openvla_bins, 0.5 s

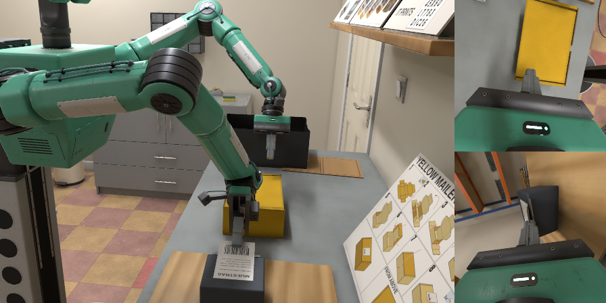R 21 196 874, -8 63 -78, 1 78 63, 0. L 132 11 1256, -7 98 -19, -100 -5 8, 0. Base. Camera 565, 2 -95 -32

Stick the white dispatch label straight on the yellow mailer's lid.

130 52 127 125 109 119 0 127 130 124 130 128 128 0 128 128 128
